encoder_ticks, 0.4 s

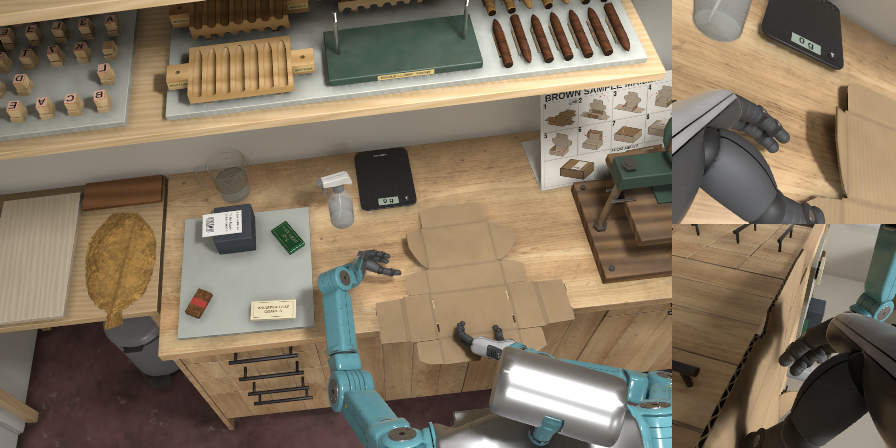R joints 32 33 -72 118 -16 -44 -7, 433 -14 20, 84 -2 -54, 8 99 9, 72, tips 15 3 124, 21 90 125, 4 91 125. L joints 45 19 -11 60 60 -66 45, 633 196 58, 2 -89 -45, -84 -26 48, 70, tips 15 -5 124, 21 -89 125, 4 -89 125. Torso joints 378. Base. Camera -240 290 1676, 54 2 -84, -8 -99 -8
2408,2419,1224,3390,1864,1552,1973,72,15,3,124,21,90,125,4,91,125,2559,2270,1920,2730,2736,1298,2565,70,15,-5,124,21,-89,125,4,-89,125,378,0,0,2048

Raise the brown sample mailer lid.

2394,2414,1227,3365,1845,1574,1982,72,15,3,124,21,90,126,4,90,125,2557,2270,1920,2734,2733,1300,2571,70,15,-4,124,21,-89,126,4,-89,125,378,0,0,2048
